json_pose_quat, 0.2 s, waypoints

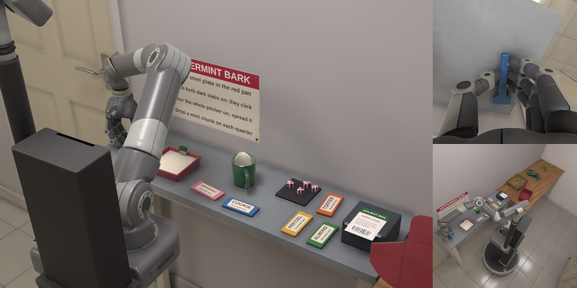R 528 425 24, 0 2 -100, -18 98 2, 13, tips 0 -21 175, 30 16 177, 0 15 178, -30 15 178. Camera -762 -854 1049, 71 49 -51, 55 -84 -5
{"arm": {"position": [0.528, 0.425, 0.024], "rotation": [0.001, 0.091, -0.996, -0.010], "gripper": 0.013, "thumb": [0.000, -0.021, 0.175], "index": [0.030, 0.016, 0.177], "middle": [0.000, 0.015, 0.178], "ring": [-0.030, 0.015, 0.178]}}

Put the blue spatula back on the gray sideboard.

{"arm": {"rotation": [0.001, 0.090, -0.996, -0.011], "gripper": 0.015, "thumb": [0.000, -0.023, 0.175], "index": [0.030, 0.018, 0.177], "middle": [0.000, 0.017, 0.178], "ring": [-0.030, 0.017, 0.178]}}
